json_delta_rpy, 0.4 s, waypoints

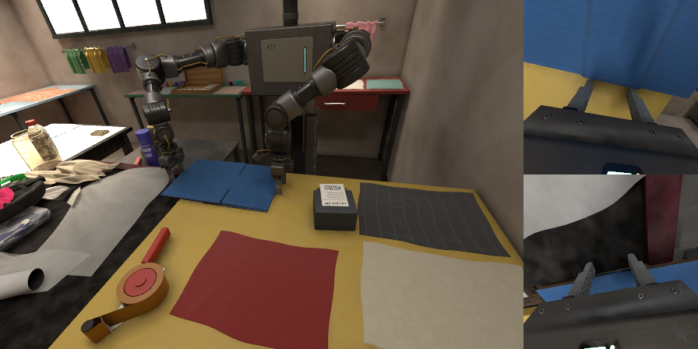R 502 -408 805, 0 0 -100, -100 -3 0, 60. L 487 55 812, 0 0 -100, -100 -4 0, 60. Base. Camera 1217 268 1366, -78 -31 -54, -32 94 -8

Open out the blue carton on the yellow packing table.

{"right": {"position": {"x": 0.4, "y": 7.4, "z": -0.3}}, "left": {"position": {"x": 0.0, "y": 0.0, "z": -0.2}, "rotation": {"roll": 0.0, "pitch": 0.0, "yaw": 0.1}}}
